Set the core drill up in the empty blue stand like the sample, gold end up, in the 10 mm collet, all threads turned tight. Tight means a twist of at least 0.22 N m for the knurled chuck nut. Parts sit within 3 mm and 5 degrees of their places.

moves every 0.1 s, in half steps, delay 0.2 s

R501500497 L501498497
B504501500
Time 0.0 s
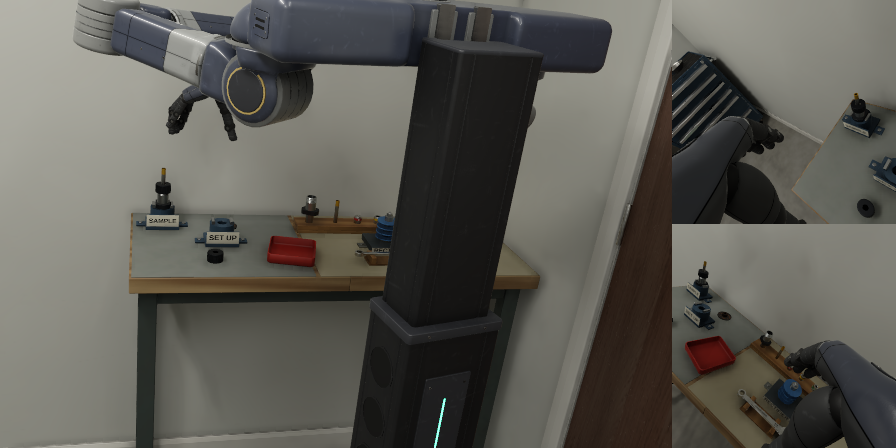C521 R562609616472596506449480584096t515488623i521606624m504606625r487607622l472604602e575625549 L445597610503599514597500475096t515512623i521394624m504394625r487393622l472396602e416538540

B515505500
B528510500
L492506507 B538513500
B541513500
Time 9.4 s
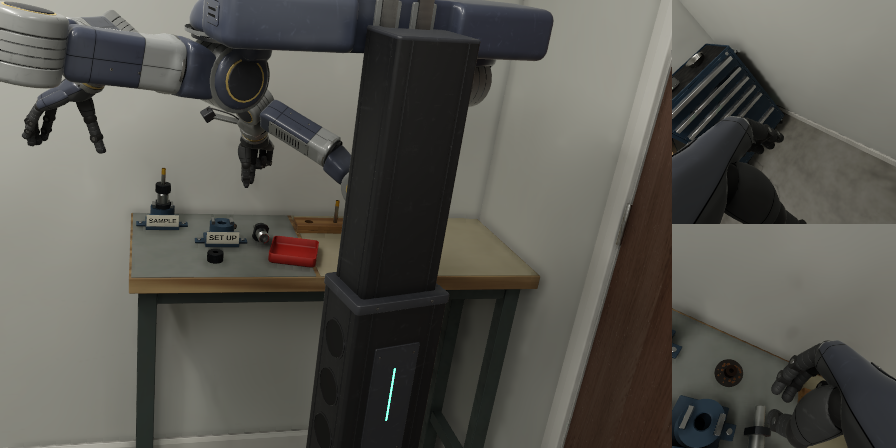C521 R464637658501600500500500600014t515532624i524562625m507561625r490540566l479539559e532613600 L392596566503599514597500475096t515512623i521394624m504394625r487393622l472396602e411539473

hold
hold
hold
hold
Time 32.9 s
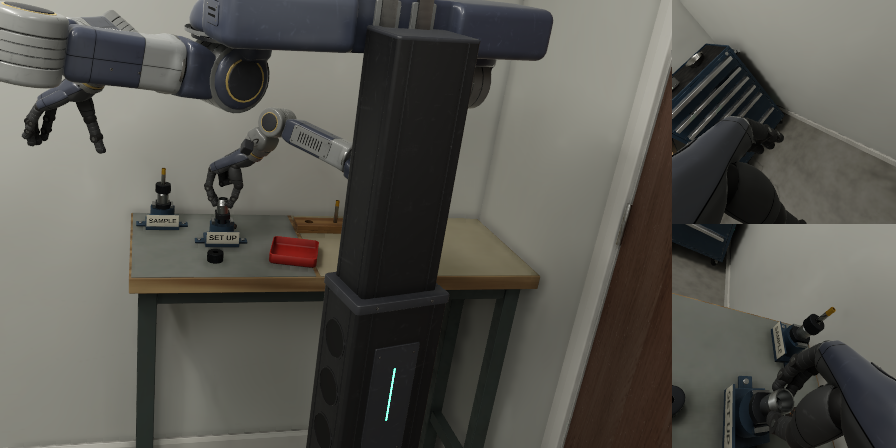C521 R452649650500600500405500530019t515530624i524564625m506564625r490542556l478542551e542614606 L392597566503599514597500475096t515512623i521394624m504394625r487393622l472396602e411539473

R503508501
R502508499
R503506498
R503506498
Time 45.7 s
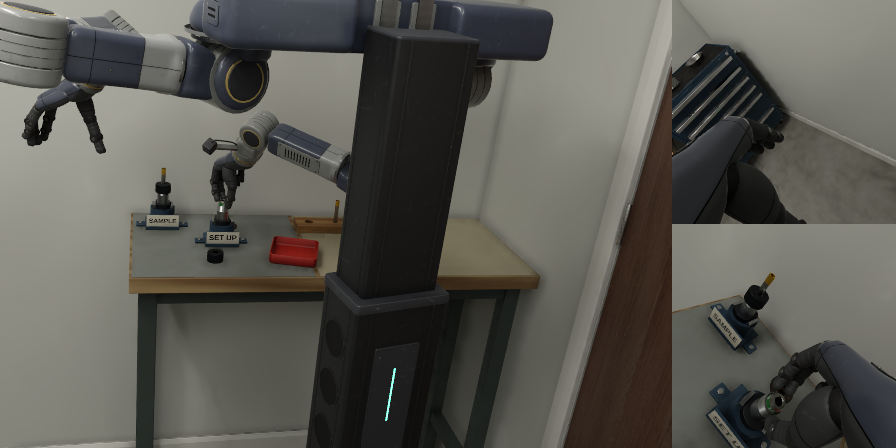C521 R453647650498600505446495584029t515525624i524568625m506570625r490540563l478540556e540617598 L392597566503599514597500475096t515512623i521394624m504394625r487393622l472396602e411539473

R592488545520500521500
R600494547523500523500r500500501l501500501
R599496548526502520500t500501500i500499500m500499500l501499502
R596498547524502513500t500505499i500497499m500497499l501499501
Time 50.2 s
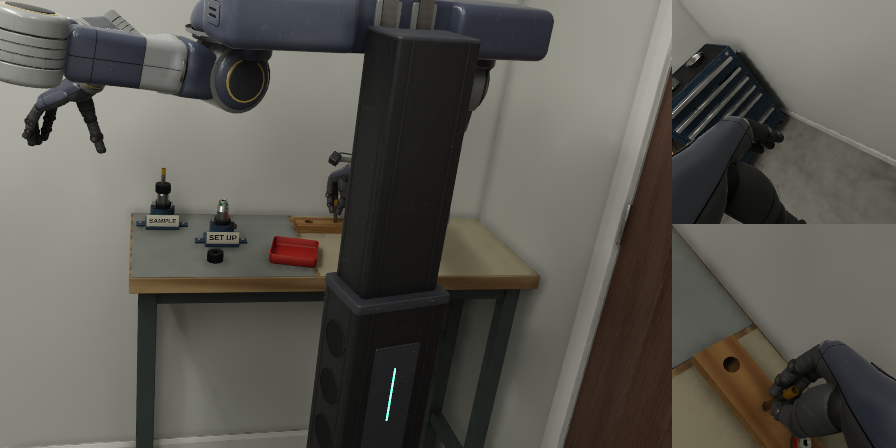C521 R521660688500600500447500585000t515542624i524558626m506552624r490540559l479539553e560621595 L392596566503599514597500475096t515512623i521394624m504394625r487393622l472396602e411539473

R480420486r500501499l500501499
R460422475
R444434466
R431450459t501507498r499501499l500501500
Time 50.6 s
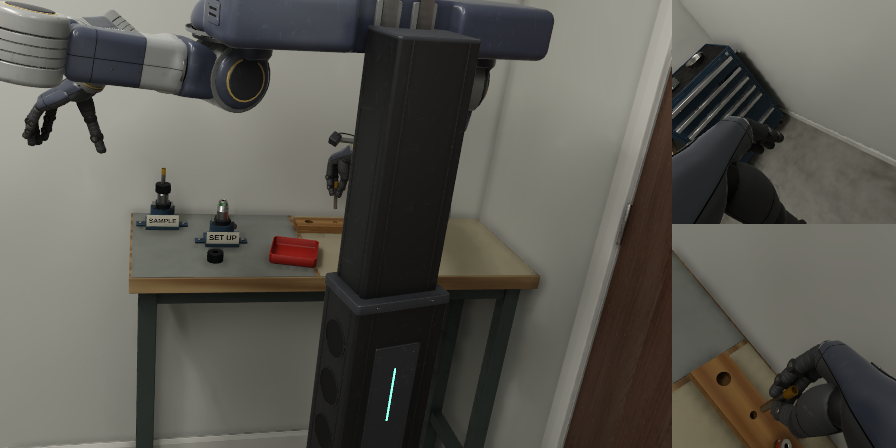C521 R518646687500600500447499585000t515542624i525557625m506552624r490541558l479540552e560620598 L392596566503599514597500475096t515512623i521394624m504394625r487393622l472396602e411539473

R422466456i498494498m500498499
R420478452r500501499
R419488451t501508497r500501499
R416494450
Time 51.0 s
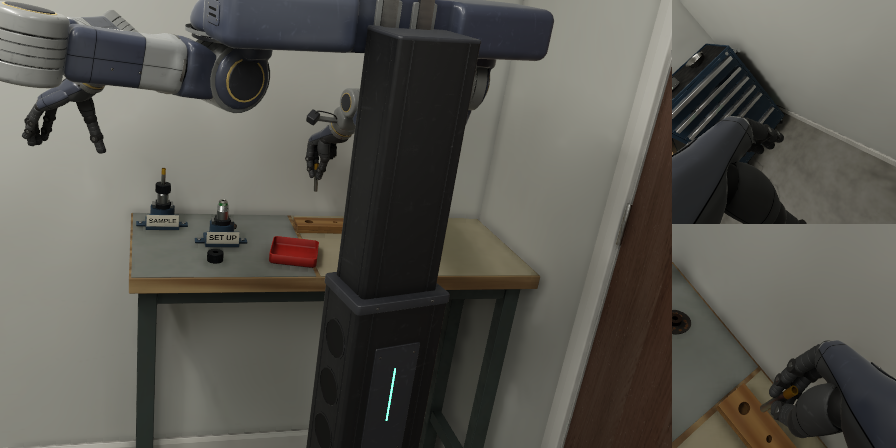C521 R503635679500600500447500585000t515542624i525557625m506552624r490542557l478542551e556619600 L392597566503599514597500475096t515512623i521394624m504394625r487393622l472396602e411539473

R416498450m500497499l500500499
R417502452
R417502452
R417502452
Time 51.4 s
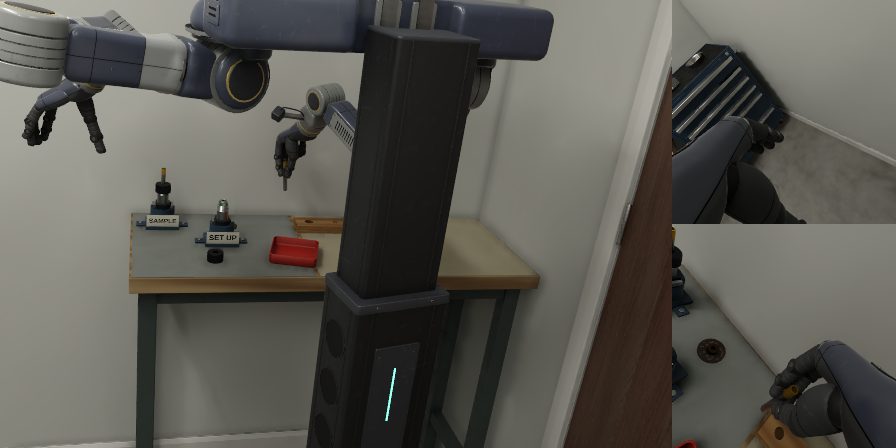C521 R484633668500600500447500585000t515543624i524558626m506551624r490543556l478542551e550618600 L392596566503599514597500475096t515512623i521394624m504394625r487393622l472396602e411539473

R419502451
R420502452
R430502458
R447502466e470484513
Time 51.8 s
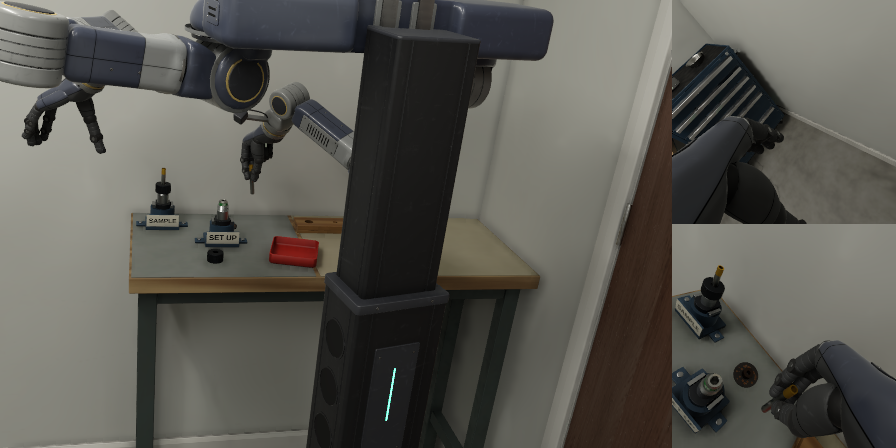C521 R465634657500600500447500585000t515543624i524558626m506550624r490543556l478542550e542616602 L392597566503599514597500475096t515512623i521394624m504394625r487393622l472396602e411539473

R469500479e481488511
R489498493
hold
hold
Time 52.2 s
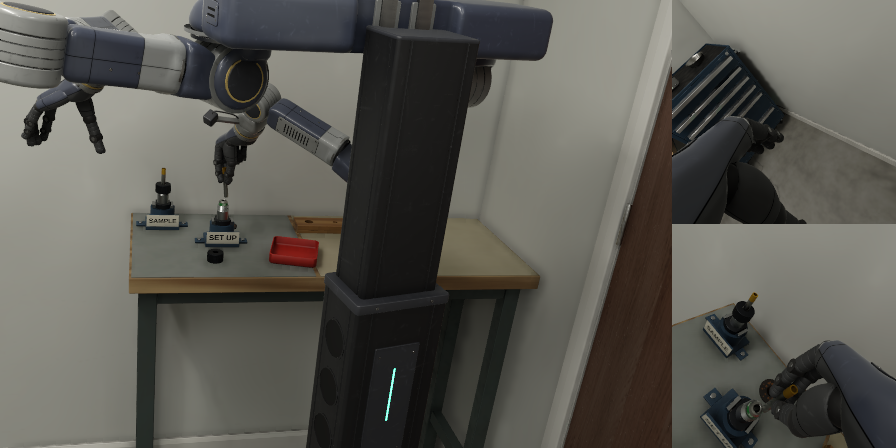C521 R452635650500600500447500585000t515543624i524558626m506550624r490543556l478542550e536613604 L392597566503599514597500475096t515512623i521394624m504394625r487393622l472396602e411539473

hold
R503498498
hold
R505500497501500506500
R509500495502500511500
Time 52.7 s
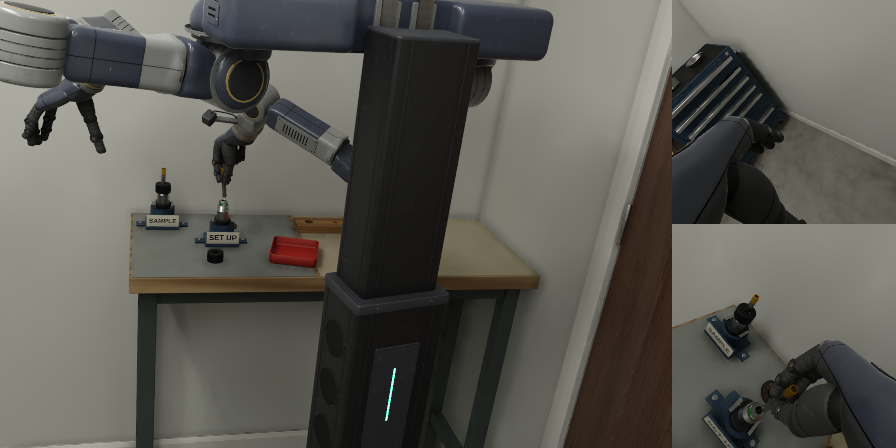C521 R452635650500600500447500585000t515543624i524558626m506550624r490543556l478542550e536613604 L392596566503599514597500475096t515512623i521394624m504394625r487393622l472396602e411539473

R510500494501500513500
R509498495502500515500
R507502496
R503508498
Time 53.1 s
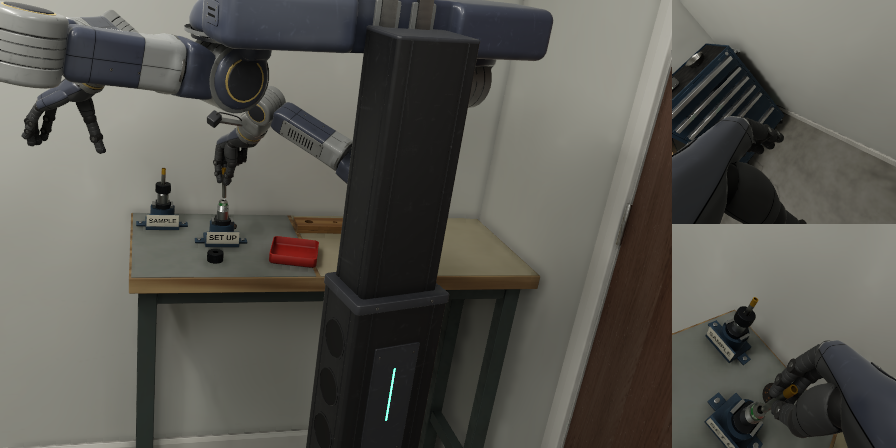C521 R452635649493600501447495585000t515543624i524558626m506550624r490543556l478542550e539615601 L392597566503599514597500475096t515512623i521394624m504394625r487393622l472396602e411539473

R502510499
R502510499
R503510501
R504510500
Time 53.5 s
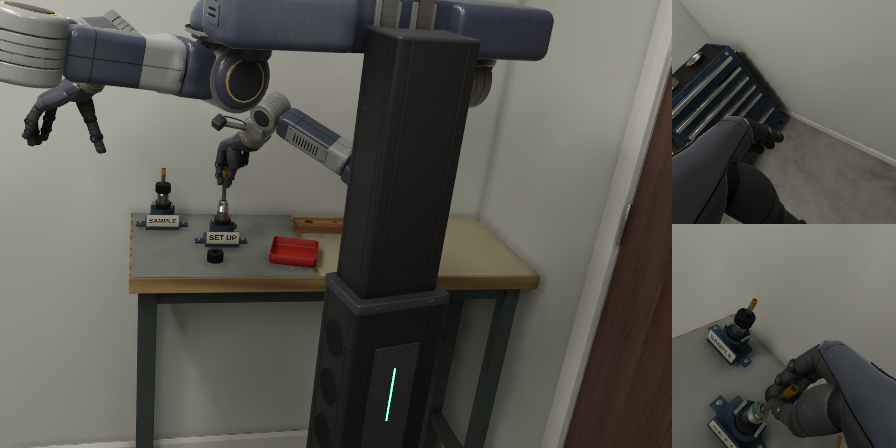C521 R453636649489599502447493585000t515543624i524558626m506550624r490543556l478542550e541617599 L392597566503599514597500475096t515512623i521394624m504394625r487393622l472396602e411539473

R503508498
R503508498
R502510499
R502510499
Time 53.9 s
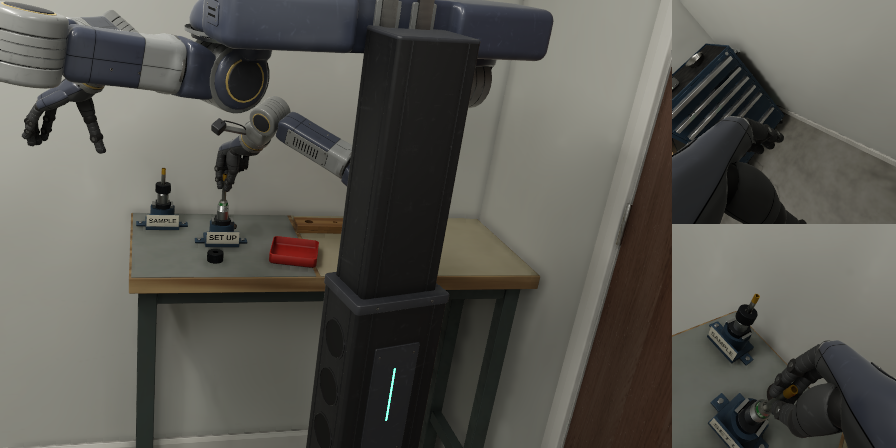C521 R453639649489599501447493585000t515543624i524558626m506550624r490543556l478542550e542617599 L392596566503599514597500475096t515512623i521394624m504394625r487393622l472396602e411539473

R502508499
R503508498
R503510498
R503510501
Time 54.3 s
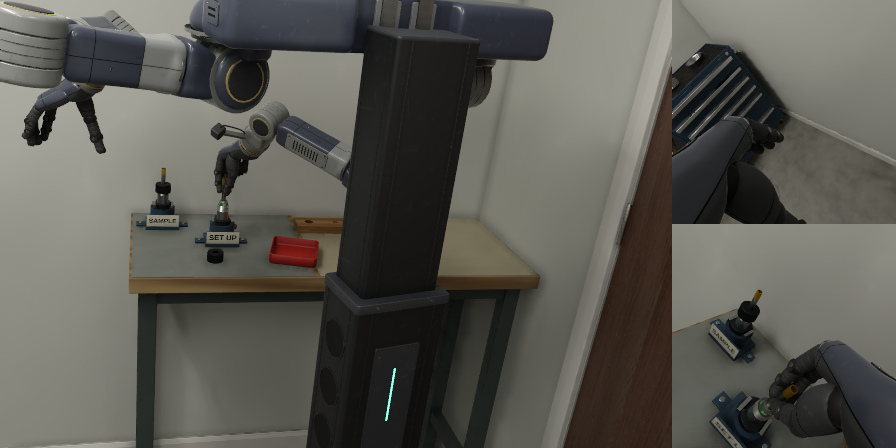C521 R453641649489599501447493585000t515543623i524558626m506550624r490543556l478542550e542618598 L392597566503599514597500475096t515512623i521394624m504394625r487393622l472396602e411539473

R503508501
R503508498
hold
hold
